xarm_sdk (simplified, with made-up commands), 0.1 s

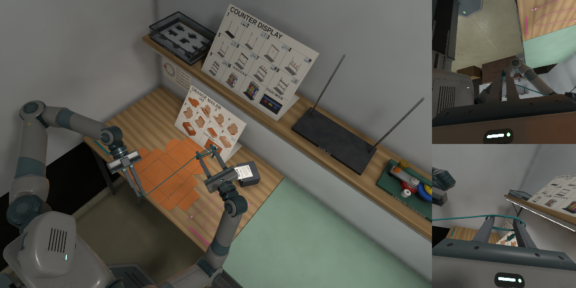R 673 -33 1323, 37 93 7, 89 -38 27, 53. L 401 77 1195, -21 -79 -57, 97 -26 0, 11. Base. Camera 137 -395 2308, 49 29 -82, 64 -76 11
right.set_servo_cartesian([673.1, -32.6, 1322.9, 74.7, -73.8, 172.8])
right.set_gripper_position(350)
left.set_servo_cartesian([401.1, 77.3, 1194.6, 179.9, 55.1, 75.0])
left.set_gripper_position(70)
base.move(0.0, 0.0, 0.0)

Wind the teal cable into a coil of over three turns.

right.set_servo_cartesian([657.8, -30.2, 1342.1, 62.4, -73.0, 186.1])
right.set_gripper_position(355)
left.set_servo_cartesian([406.6, 75.3, 1181.8, 179.9, 55.0, 74.9])
left.set_gripper_position(0)
